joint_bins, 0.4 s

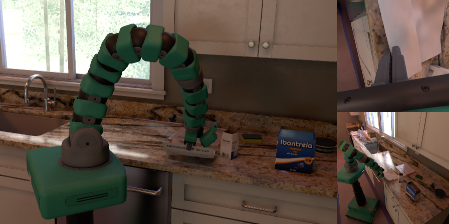R joints 9 8 24 33 -32 8 34, 466 33 98, 19 47 -86, 52 70 49, 2. Torso joints 424. Camera -260 -1191 619, 44 86 -26, 89 -45 3

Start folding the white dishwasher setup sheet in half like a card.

107 116 105 123 156 145 167 1 128
